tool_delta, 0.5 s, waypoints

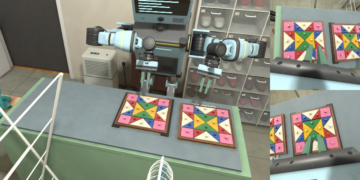R 60 705 993, -10 83 -55, -98 1 19, 16. L 345 683 908, -27 83 -50, -89 -1 46, 15. Base. Camera 858, 1 60 80, 100 -1 0

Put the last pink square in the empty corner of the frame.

R520632512513509480500 L500500500 B500500500
